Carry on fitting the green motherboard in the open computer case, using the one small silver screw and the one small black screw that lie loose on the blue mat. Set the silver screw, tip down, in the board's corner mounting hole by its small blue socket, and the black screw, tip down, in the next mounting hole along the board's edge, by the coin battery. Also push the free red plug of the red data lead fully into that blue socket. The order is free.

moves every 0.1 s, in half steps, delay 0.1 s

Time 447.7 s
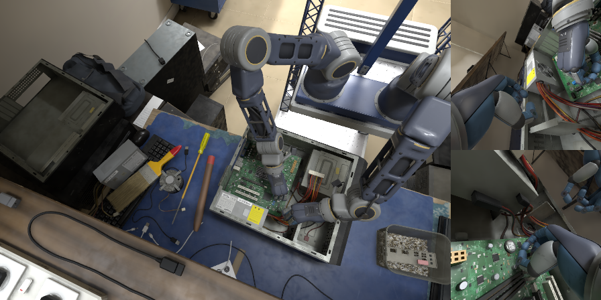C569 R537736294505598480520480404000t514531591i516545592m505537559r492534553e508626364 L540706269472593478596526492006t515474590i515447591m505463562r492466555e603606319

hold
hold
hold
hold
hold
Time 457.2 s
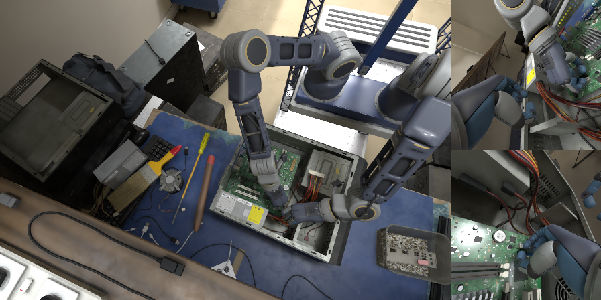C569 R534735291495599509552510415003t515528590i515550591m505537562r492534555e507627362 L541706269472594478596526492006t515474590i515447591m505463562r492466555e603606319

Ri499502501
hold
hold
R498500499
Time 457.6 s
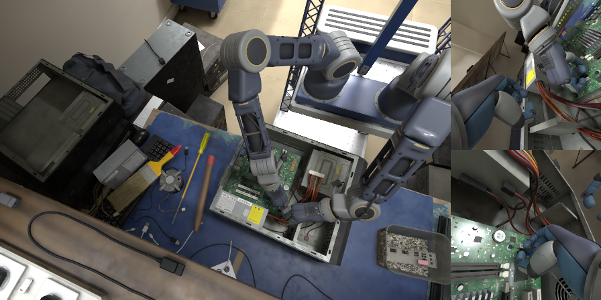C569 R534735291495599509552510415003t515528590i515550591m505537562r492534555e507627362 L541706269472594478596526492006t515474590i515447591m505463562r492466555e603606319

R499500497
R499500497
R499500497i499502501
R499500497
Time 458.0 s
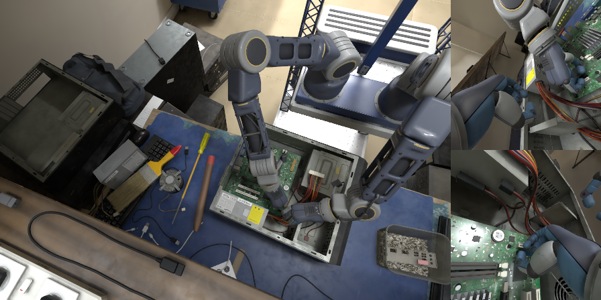C569 R533735290495600509552510415003t515528590i515550591m505537562r492534555e507628362 L541706269472594478596526492006t515474590i515447591m505463562r492466555e603606319

Ri499503502
hold
hold
hold
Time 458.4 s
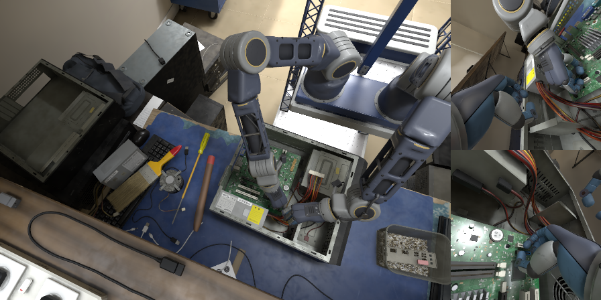C569 R533735289495600509552510415003t515528590i515551592m505537562r492534555e507628362 L541706269472594478596526492006t515474590i515447591m505463562r492466555e603606319

hold
R506496502498500499500t500501500i500499500
R512492503494500498500t500502499m500500499r500500499
R519494506492500494500i501498498m500500498r500500498
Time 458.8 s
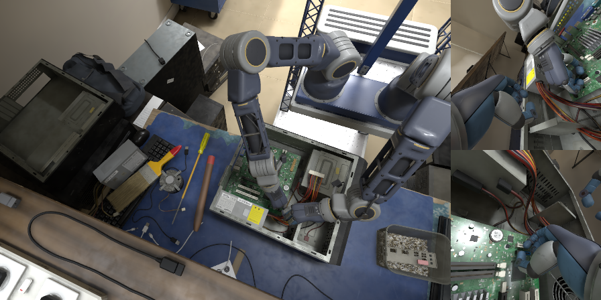C569 R533734289495600508552509415003t515528590i515551592m505537562r492534555e507628362 L541706269472594478596526492006t515474590i515447591m505463562r492466555e603606319

R524498506490500493500i501498499
R520502504492500494500t499501501i500498500m500500501r500500501
R514504504493500497500t499500500i500499500m500500501r500500501
R507508503m499500500r500500499
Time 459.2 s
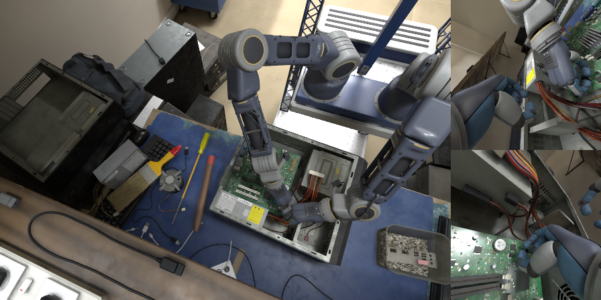C569 R538734290499600502552502415000t515530590i516549591m506537560r492534554e506629364 L541706269472594478596526492006t515474590i515447591m505463562r492466555e603606319

R504510502t500499500m500500501r500500501
Rt501501500i500499500m500500501r500499500
Rm500500499r500500499
hold
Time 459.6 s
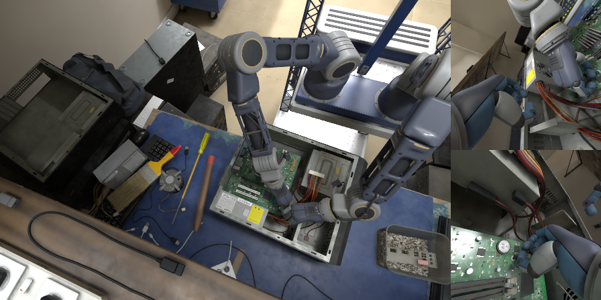C569 R539736290500600500552500415000t514530590i516548591m505536562r492534555e505630364 L541706269472594478596526492006t515474590i515447591m505463562r492466555e603606319

Rt500501500i500499500m500500498
Ri500500501m500500502r500500502
Rm500500502
hold
hold
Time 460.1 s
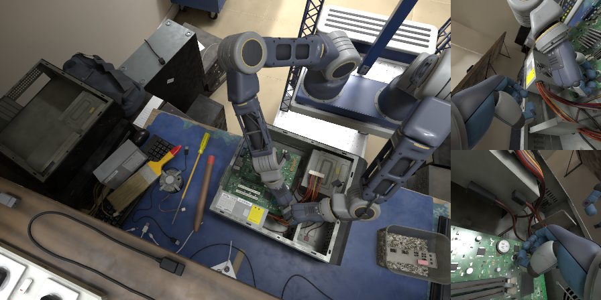C569 R539736290500600500552500415000t515531590i516548592m505536562r492534555e505630364 L541706269472594478596526492006t515474590i515447591m505463562r492466555e603606319

R500500500
hold
R501500498
R499500497t500500501
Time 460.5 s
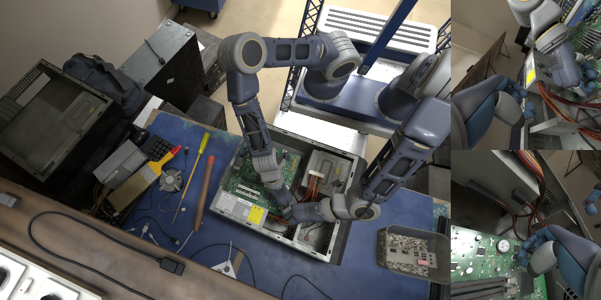C569 R538736290500600500552500415000t515531590i516548592m505536562r492534555e505630364 L541706269472594478596526492006t515474590i515447591m505463562r492466555e603606319

R499500497
R499498497t499500501
R500498496
R499500497t499500500
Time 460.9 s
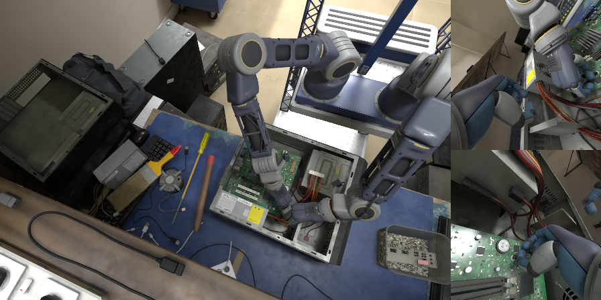C569 R538736289500600500552500415000t515531591i516548592m505536562r492534555e505631363 L541706269472594478596526492006t515474590i515447591m505463562r492466555e603606319

R499500497
Rt499500500
hold
hold
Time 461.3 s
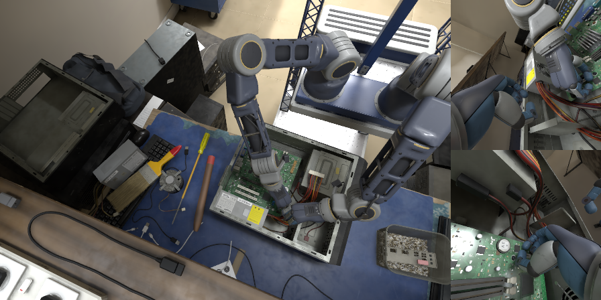C569 R538736289500600500552500415000t515531591i516548592m505536562r492534555e505631363 L541706269472594478596526492006t515474590i515447591m505463562r492466555e603606319

hold
Rt499500500
hold
R501496503
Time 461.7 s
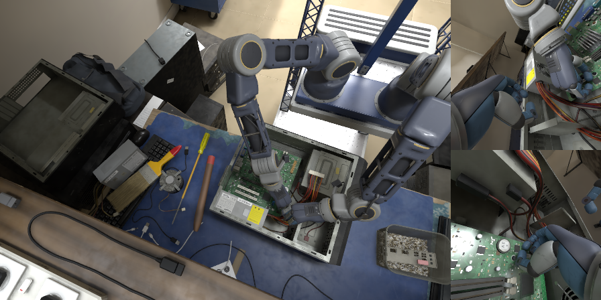C569 R538736289500600500552500415000t515530591i516548592m505536562r492534555e505631363 L541706269472594478596526492006t515474590i515447591m505463562r492466555e603606319

R502490505
R503480508
R502466512
R497458516
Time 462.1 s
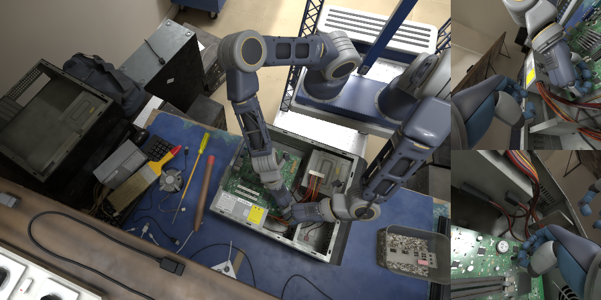C569 R538734290500600500552500415000t514531591i516548592m505536562r492534555e505630364 L541706269472594478596526492006t515474590i515447591m505463562r492466555e603606319

R497460518t501500500
R497468516
R500482511
hold
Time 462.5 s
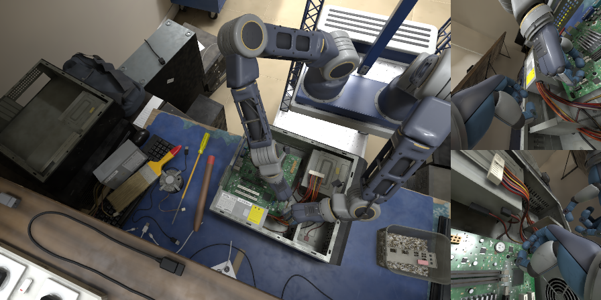C569 R537726293500600500552500415000t515530591i516548592m505536562r492534555e506625371 L541706269472594478596526492006t515474590i515447591m505463562r492466555e603606319

R502498501
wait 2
R500482500501506494500 L507488499503492499500t500504500i500496500
R500464500502512486500 L515476496505484498500
R497450501502518479500 L520470493507476499500
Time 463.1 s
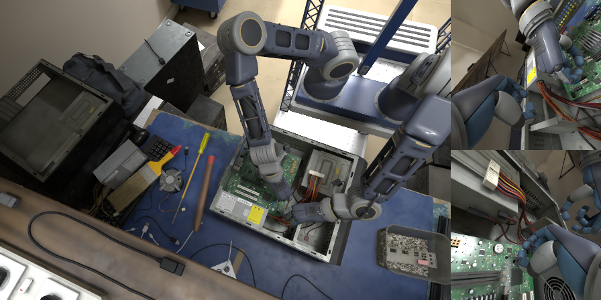C569 R537724293503600500550499413000t515530591i516548592m505536562r492534555e505625373 L541705269474594478597526496008t515475590i515446591m505463562r492466555e604605319

R497442501501522477500 L522472490510470498500
R497442501500524474500 L522480490510466496500
R496450500500524474500 L519490491510466496500
R494460498500524474500 L517496492510468498500
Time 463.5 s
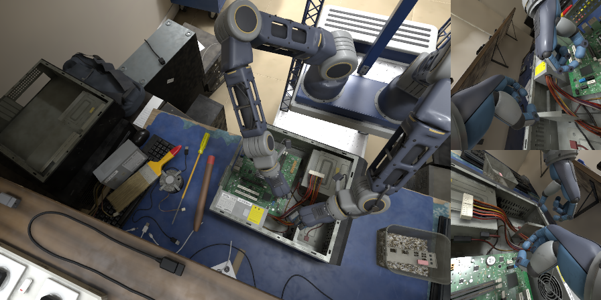C569 R537712293522598499534492406000t515530591i516548592m505536562r492534555e503626383 L546700266481596480595523520012t515478590i515443591m505463562r492466555e607600324

R495468496503522473500 L517500492510468498500
R494474493503522473500 L517500492510466496500
R493478491500524474500 L517500492510466496500
R492482492500524474500 L517502492510468498500
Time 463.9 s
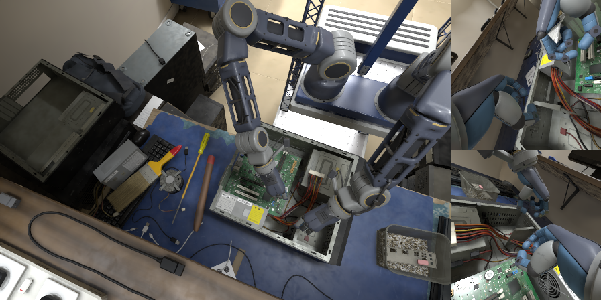C569 R536705291540591495515488402000t515530591i516548592m505536562r492534555e501629389 L550700264488598484587518545012t515478590i515443591m505463562r492466555e607598327

R494482493502524475500 L517502492510468498500
R494482493502524475500 L517500492510468496500
R494484493502524475500 L515500491509468495500
R494484493500524474500 L515500491508466497500
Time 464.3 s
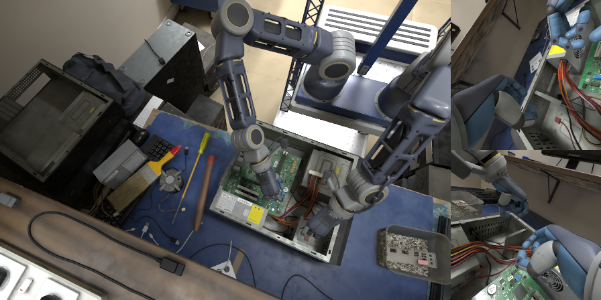C569 R535701289556582487494489401000t515530591i516548592m505536562r492534555e499632393 L553701262494599489574512566012t515478590i515443591m505463562r492466555e606598329

R496482494500524474500 L517502492510466498500
R496482494502524475500 L517502490510468496500
R495482491502524475500 L517506490510468496500
R495482491500524474500 L514522493508472497500
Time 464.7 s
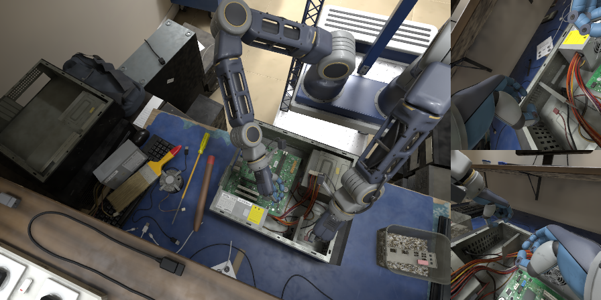C569 R534697287568570477474493404000t515530591i516548592m505536562r492534555e498635396 L557702260499600496555504583012t515478590i515443591m505463562r492466555e604598330

R496484494501522477500 L513542495507478499500
R497488497502516481500 L508554497504486500500
R499490497499512487500 L504560500
R500494500 L502562501
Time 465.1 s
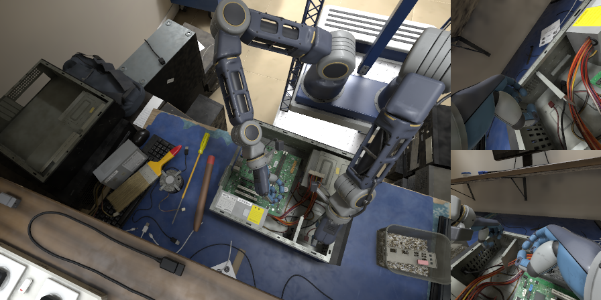C569 R533694285574559467460499408000t515530591i516548592m505536562r492534555e498637398 L559712259500600501542499591012t515478590i515443591m505463562r492466555e597603330

R502496501501502498500 L502560501
L502552501
L502540501e462536501
L501522503e474522504
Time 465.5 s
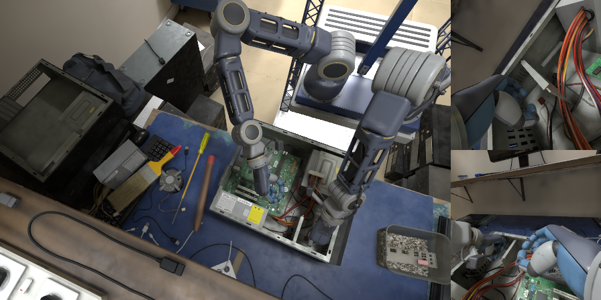C569 R533694285575557466458500409000t515530591i516548592m505536562r492534555e498637399 L559725259500600501542499591012t515478590i515443591m505463562r492466555e587612328

Le491508501
L502498501
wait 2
Rt500499501i500502502
Rt500493507i498510508
Rt500482513i497525513
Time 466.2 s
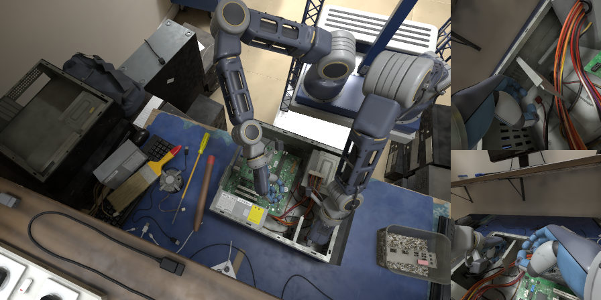C569 R533694285575557466458500409000t515530591i516548592m505536562r492534555e497637399 L559727259500600501543500590012t515478590i515443591m505463562r492466555e584615328

Rt497469513i497535510
Rt499469507i499530504
Rt499476501
Rt500488498i501506498
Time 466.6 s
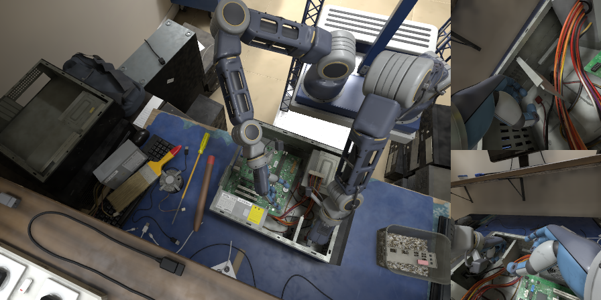C569 R533694285575557466458500409043t513503605i512582606m505537562r492534555e497637399 L559727259500600501543500590012t515478590i515443591m505463562r492466555e584615328

Rt499494499i500502499
Rt499497499
Ri500503499
hold
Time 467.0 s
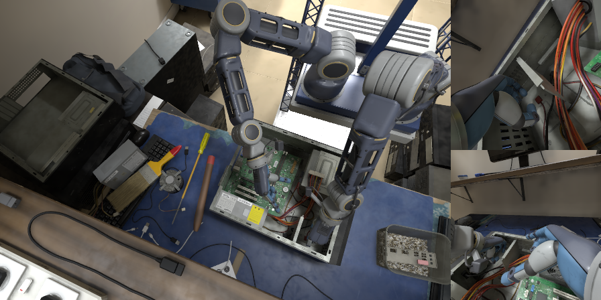C569 R533694285575557466458500409058t513491604i513585605m505537562r492534555e498637399 L559727259500600501543500590012t515478590i515443591m505463562r492466555e584615328

hold
hold
hold
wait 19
L504510495500494500500
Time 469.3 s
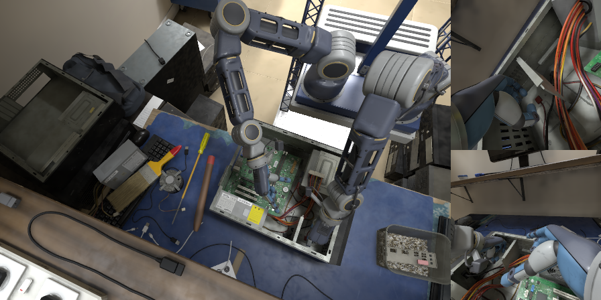C569 R533694285575557466458500409060t512490603i513588604m505537562r492534555e498637399 L559727259500600501543500590012t515478590i515443591m505463562r492466555e584615328

L505522489500490500500
L502528486
L497528486500496500500
L496528485
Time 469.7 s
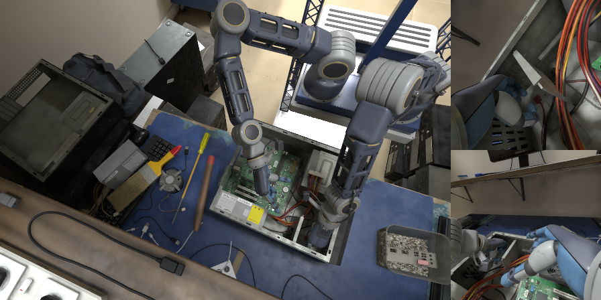C569 R533694285575557466458500409060t512490603i513588604m505537562r492534555e498637399 L559732256500600501538499592012t515478590i515443591m505463562r492466555e581619327

L495524487
hold
hold
L501498498i499498500
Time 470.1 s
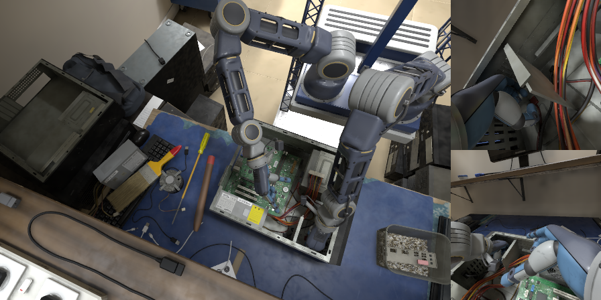C569 R533694285574557466458500409060t512490603i513588604m505537562r492534555e498637399 L558736254500600501538499593011t515478590i515445591m505463562r492466555e579624325

hold
L501498498500500500500i499497501
hold
hold
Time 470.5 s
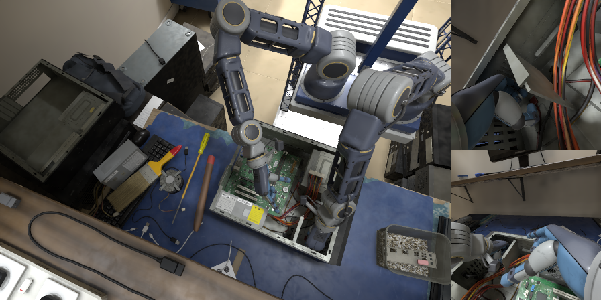C569 R533694285575557466458500409060t512490603i513588604m505537562r492534555e498637399 L558736254500600500538500593011t515478590i514445592m505463562r492466555e579624325

hold
Li499496500
hold
hold
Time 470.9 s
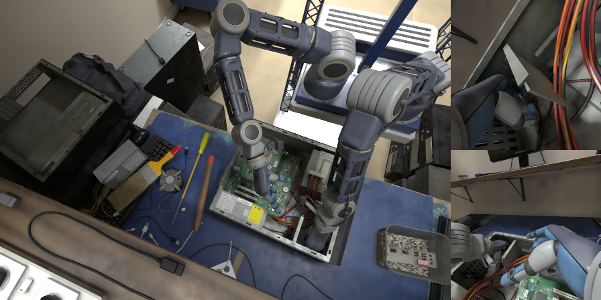C569 R533694285575557466458500409060t512490603i513588604m505537562r492534555e497637399 L558736254500600500538500593011t515478590i514445592m505463562r492466555e578624325

hold
hold
hold
Li499496500
hold
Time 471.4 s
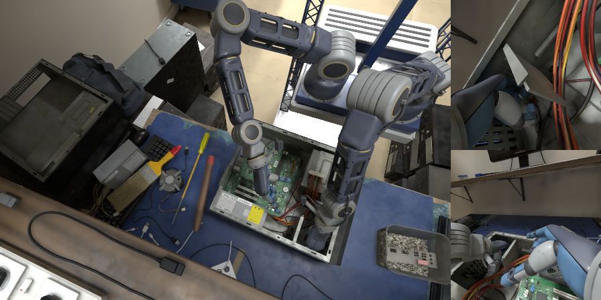C569 R533694285575557466458500409060t512490603i513588604m505537562r492534555e497637399 L558736254500600500538500593011t515478590i514444591m505463562r492466555e578624325

Li499495500
hold
Li499495501
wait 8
Li499496500
hold
L501498498500500500500
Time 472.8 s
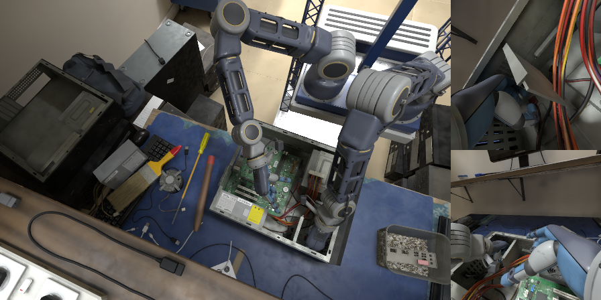C569 R533694285575557466458500409060t512490603i513588604m505537562r492534555e497637399 L558736254500600500538500593012t515478590i514443592m505463562r492466555e578625325

L502500501497498501500
L502504501495498502500i499496500
L502508501
L503510499
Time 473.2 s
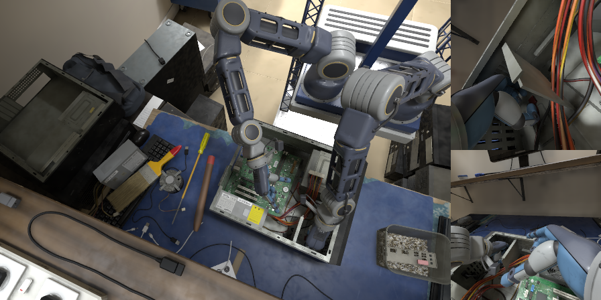C569 R533694285575557466458500409060t512490603i513588604m505537562r492534555e497637399 L558737255499600497537503593013t515478590i514441592m505463562r492466555e576626328

L502512501i500499499
L500508500
L500504500i500500499
Lt500500501i500500501
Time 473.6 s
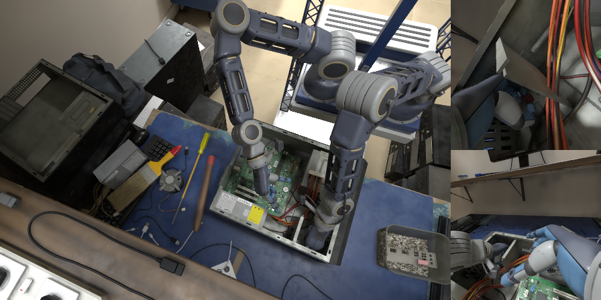C569 R533694285575557466458500409060t512490603i513588604m505537562r492534555e498637399 L558739255499600497537504593013t514478590i514441591m505463562r492466555e574629328

Li500500501
Lt500500502i500501501
hold
hold
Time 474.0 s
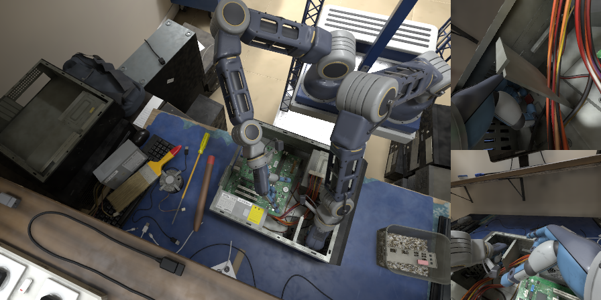C569 R533694285575557466458500409060t512490603i513588604m505537562r492534555e497637399 L558739254499600497537503593013t514478590i514442592m505463562r492466555e574629327

hold
Lt500499502i500501500
hold
Li500504500
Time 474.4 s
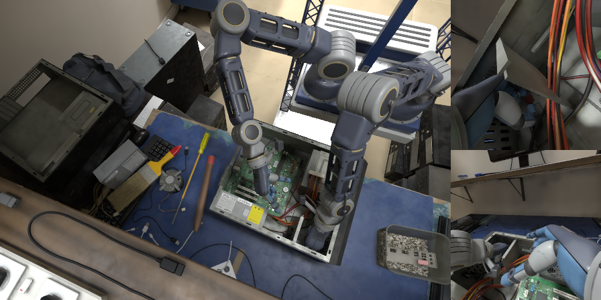C569 R533694285575557466458500409060t512490603i513588604m505537562r492534555e497637399 L558739254499600497537503593013t514478590i514443592m505463562r492466555e575628327

Lt500500501i501505500
Lt500501500i501505500
Li501505500
Lt500498500i500502499
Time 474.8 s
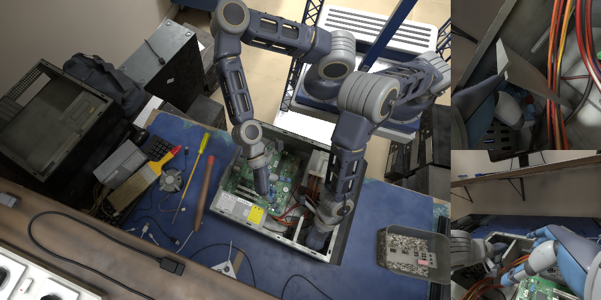C569 R533694285575557466458500409060t512490603i513588604m505537562r492534555e497637399 L558739254499600497537503593010t514478590i515447592m505463562r492466555e575628327

Lt501495500i501504498m500500498r500500498
Lt501494499m500500497
Li501505498r500500497
Lt500495499m500500497
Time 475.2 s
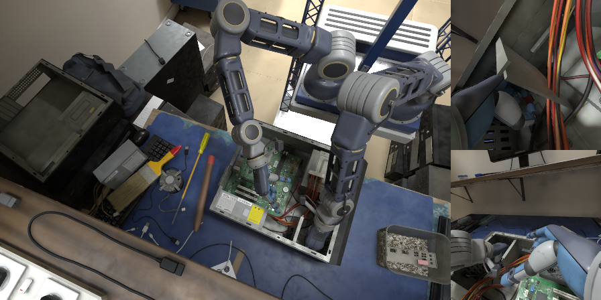C569 R533694285575557466458500409060t512490603i513588604m505537562r492534555e498637399 L558739254499600497537503593008t514476590i515448592m505463561r492466554e575628327

Lm500500497r500500498
Lr500500498
Lt500495499m500500497r500500498
Lr500500498
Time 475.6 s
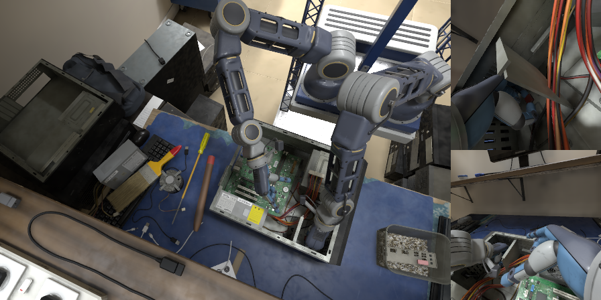C569 R533694285575557466458500409060t512490603i513588604m505537562r492534555e498637399 L558739254499600497537503593007t515475590i515448592m505463557r492466552e575628327

Lm500500498r500500498
Lm500500498r500500498
Lr500499498
Lm500499498
hold
Lr500499499
hold
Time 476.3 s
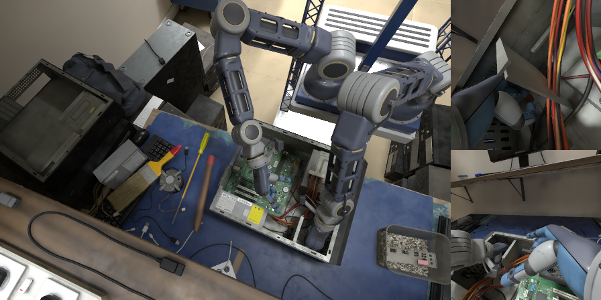C569 R533694285575557466458500409060t512490603i513588604m505537562r492534555e498637399 L558739254499600497537503593008t515475590i515448592m505462553r492465548e575628327

hold
Li500506497r499499499
hold
hold
hold
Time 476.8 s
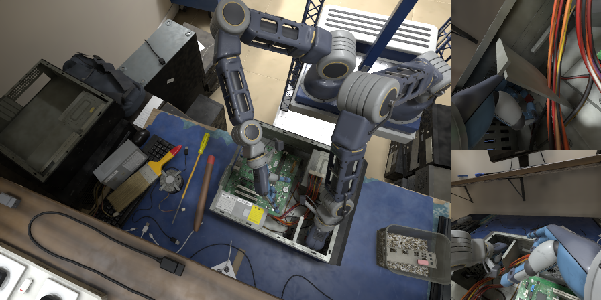C569 R533694285575557466458500409060t512490603i513588604m505537562r492534555e498637399 L558739254499600497537503593007t515475590i515448592m505462553r491464547e575628327

hold
hold
hold
hold
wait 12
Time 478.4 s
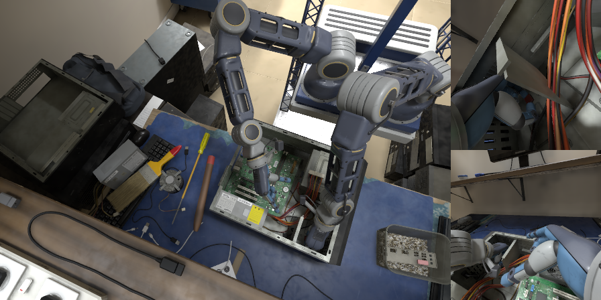C569 R533694285575557466458500409060t512490603i513588604m505537562r492534555e498637399 L558739254499600497537503593007t515475590i515448592m505462553r491464547e575628327

hold
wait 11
L502500501
L502498501
hold
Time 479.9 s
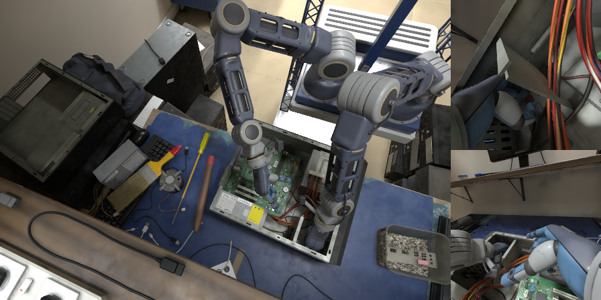C569 R533694285575557466458500409060t512490603i513588604m505537562r492534555e498637399 L558739254499600497537503593007t515475590i515448592m505462553r491464547e575628327

Li501506497
hold
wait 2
L501498503
L503496503
